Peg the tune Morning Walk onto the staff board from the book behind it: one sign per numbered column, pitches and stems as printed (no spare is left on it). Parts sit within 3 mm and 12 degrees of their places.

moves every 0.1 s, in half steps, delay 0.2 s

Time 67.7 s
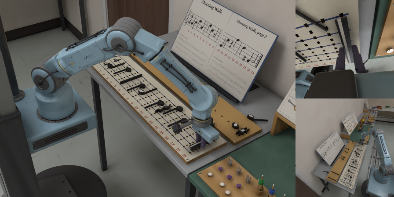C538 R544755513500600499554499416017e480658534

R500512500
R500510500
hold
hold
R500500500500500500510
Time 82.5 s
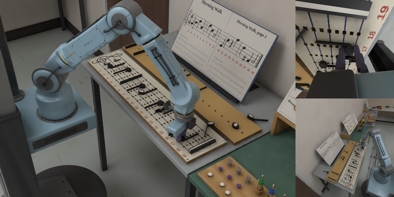C538 R530758524500600499438499421023e480649552

hold
hold
R500484500
R502464502
R503454512
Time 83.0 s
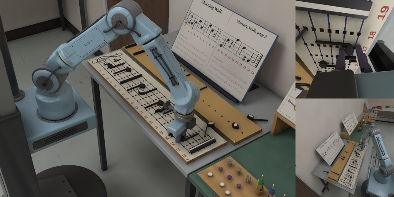C538 R530757524500600499438499421025e479648552

R507460526500500500503
R512468549
R517478571
R522486593
R523492607e500496554
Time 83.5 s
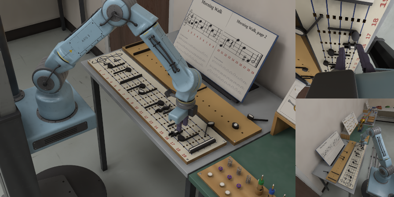C538 R532747534500600499438500422028e475643559

R525496615
R525498613
R527498613
R527498615
R527504615
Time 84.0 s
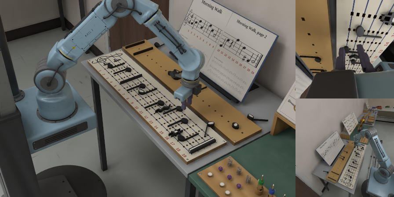C538 R539745564500600499438500422028e476644575

R525508613
R523514603
R520518591
R515524565
R510524542
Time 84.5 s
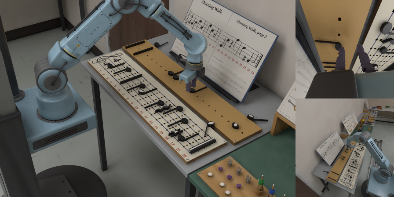C538 R546749595500600499438499422028e479650591

R505516520
R502508508
hold
hold
R500510498
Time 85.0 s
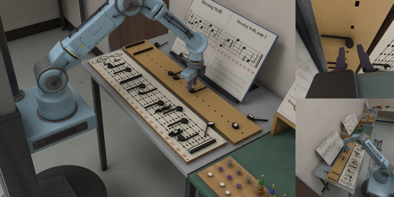C538 R547752599500600499438500422028e481653595

R500522498
R500526498
R498522498
R496516498
R498508498500498500489
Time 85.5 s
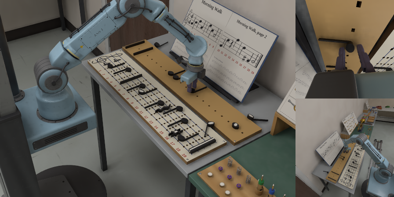C538 R547756599500600499438500422028e483656595

R498502498
R498500498500500500500
R500500500500500500494
hold
hold
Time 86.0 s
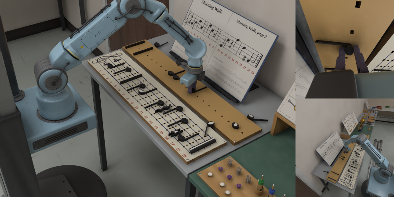C538 R547758598500600499439500421020e483656594

R500496500
R500478500
R496460500
R484458493
R467466487
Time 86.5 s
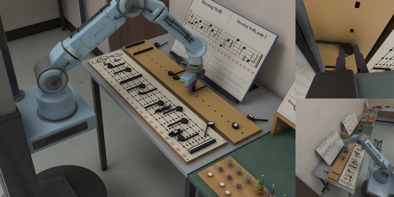C538 R546752598501600499439500421020e481653594

R441476473
R418484464
R396490455
R382494449
R378502449500502502500
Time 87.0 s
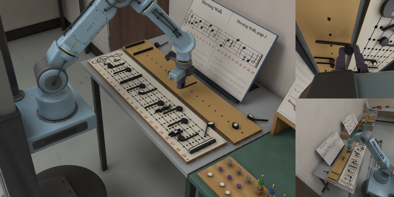C538 R525747589501600500439500421020e469640589

R380514449
R392520453
R410520462
R437522475
R461522484
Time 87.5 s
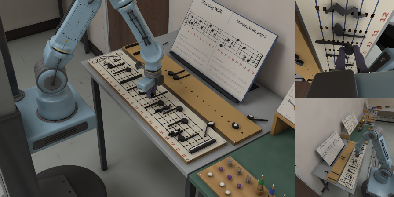C538 R497751577500600500438500422020e457630581

R482514491
hold
hold
hold
hold
hold
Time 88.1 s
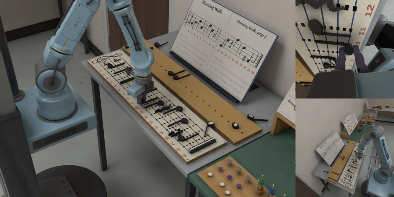C538 R493754575500600500438500422020e457630580

R500502500500498500500
R502506500
R502508500
R500510500
R500510500
R500512498
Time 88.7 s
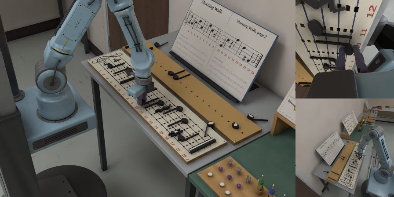C538 R493756575500600500439500421020e459631580

R500512500
R500512500
hold
hold
R500500500500500500510
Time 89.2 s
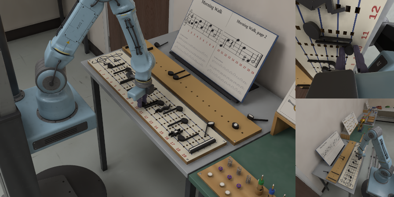C538 R493758575500600500439500421020e461632579

R500500500500500500505
hold
hold
R500496500
R500480502
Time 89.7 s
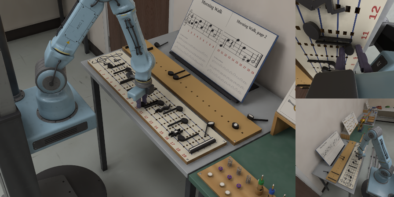C538 R493758575500600500439500421025e461632579

R502460504
R509456512
R521464525500500500503
R536474544
R547482560
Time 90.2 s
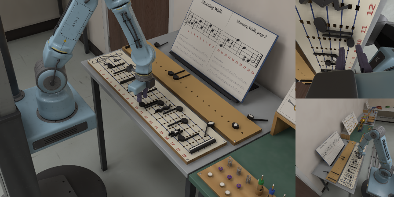C538 R496749578500600500439500421025e454628582

R559490575
R566494583
R570498587
R570500589
R570502589
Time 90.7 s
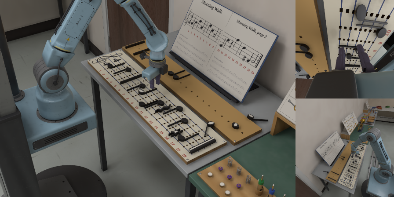C538 R511746598500600499439499421028e459633593

R568506587
R561512577
R551518566
R536522546500502498500
R523524527
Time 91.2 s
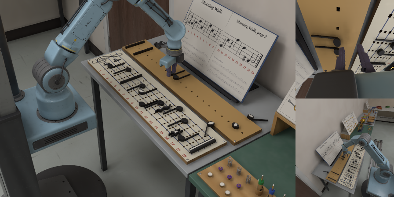C538 R529749621500600499439499421028e468645606

R511514513
hold
hold
hold
hold
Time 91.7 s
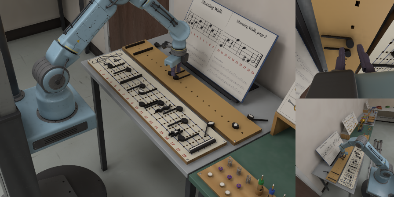C538 R531752624500600499438500422028e470649609

hold
R500514498
R498526498
R498528498
R498522498
R498514498
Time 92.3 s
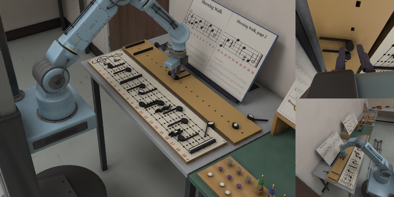C538 R531756623501600499438500421028e472651609

R498508498502500500489
R498502498
hold
hold
R500500500500500500494
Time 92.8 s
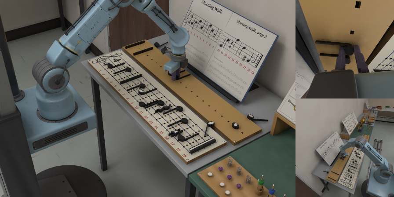C538 R531758623501600500438500422020e472651609

hold
R500496500
R500478500
R498460502e486478489
R482458501e476470489
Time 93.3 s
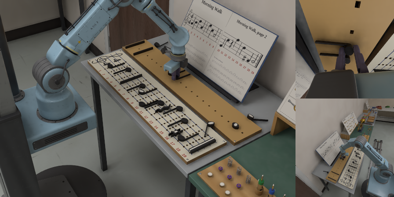C538 R531755623501600500438501421020e472651609

R464468502e468468495
R436476505e456462498
R412484506
R388490507
R376494508
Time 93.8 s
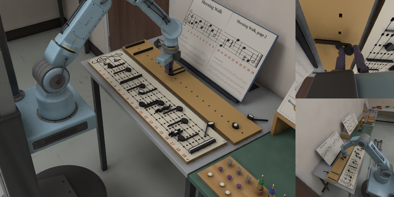C538 R517748624501600500438501422020e461640607

R365504510
R368512508
R386518507498500502500
R402520506
R432522505
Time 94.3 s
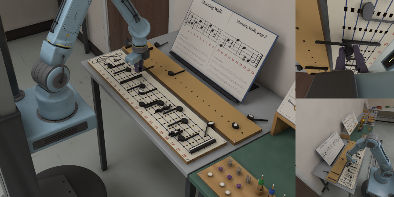C538 R484750626501600500438501422020e443630607

R458522502
R482514501
hold
hold
hold
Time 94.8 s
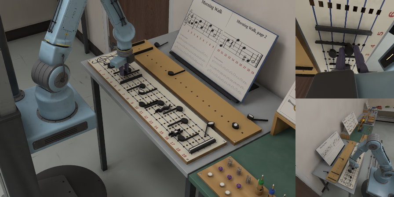C538 R473754627500600500438500421020e441630610

R500500500
hold
R500502500
R500504500
R500506500
R500508500
R500512500
R500512500
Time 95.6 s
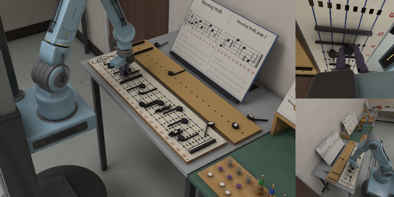C538 R473755627500600500438500421020e442631610

R498512500
R498510500
R500508500
hold
hold
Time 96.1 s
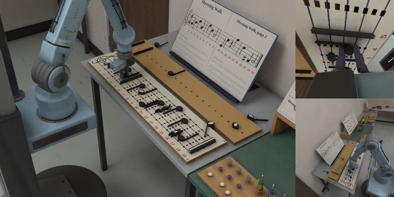C538 R473758627500600500438500421020e444632612

hold
R500500500500500500510
R500500500500500500505
hold
hold
hold
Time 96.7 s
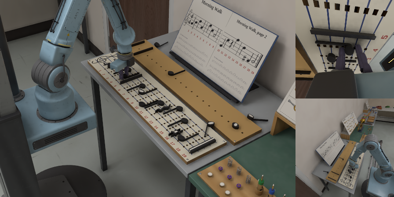C538 R473758627500600500438500421030e444633612

hold
hold
hold
R500490500
R500468502
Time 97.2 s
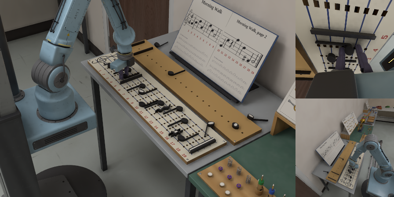C538 R473758627500600500438500421025e444633612

R504456510500494500500
R509460524500484500500
R516470545500470500489
R523478569500452500500
R530488593500436500500
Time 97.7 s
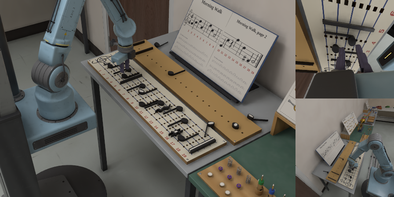C538 R475748634500600500452500412016e438629609

R533494610500426500500
R537496618500420500500
R539500620500418500500
R537506610502424500500
R530514595502436500500
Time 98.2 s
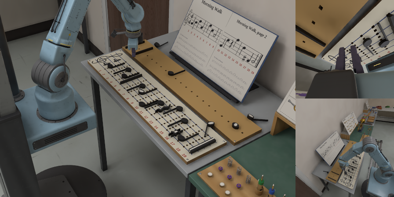C538 R484747661500600499515499401014e445638619

R523520573502450500500
R516526551500466500500
R509520526500482500500
R503510512502492498500
hold
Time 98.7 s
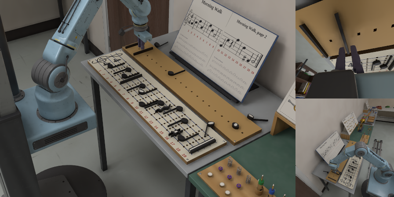C538 R490751679500600499553499416014e453649628

hold
hold
R500512500
R500524500500500502500
R502528498
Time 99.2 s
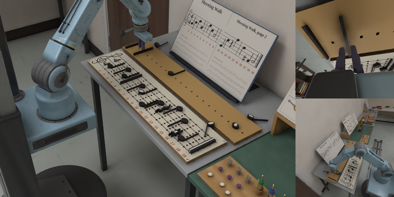C538 R490752679501600500554500416014e453649628

R502524498
R500516498
R502506496500502500486
R502500496
hold
